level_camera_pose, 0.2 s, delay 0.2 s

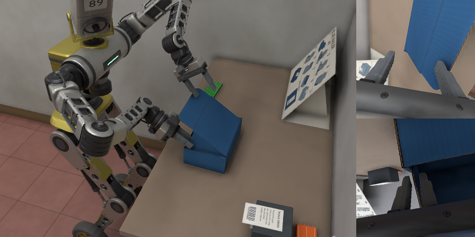R 38 884 964, 80 51 -31, 36 2 93, 16. L 91 764 1116, 54 82 -20, -76 58 29, 70. Base. Camera 985, 0 63 78, 100 1 0
R509721491580551469536502593016 L523691529554582480424558529070 B500500500

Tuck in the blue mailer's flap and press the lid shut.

R502713489579553470536501593016
